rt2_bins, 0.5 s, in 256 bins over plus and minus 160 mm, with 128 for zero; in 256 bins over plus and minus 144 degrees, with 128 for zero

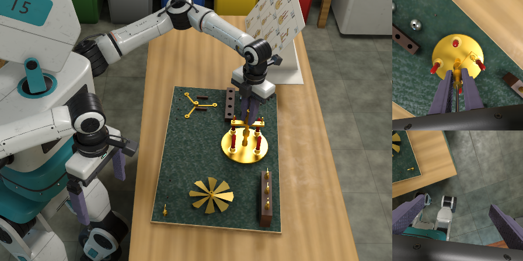R 398 -188 1197, 0 0 -100, 0 -100 0, 128. L 521 383 1004, -1 0 -100, 96 -30 -1, 17. Base. Camera 888 -716 2137, -31 62 -72, 88 47 2

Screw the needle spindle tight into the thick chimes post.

0 128 128 128 128 128 128 0 128 128 127 128 128 72 255 128 128 128
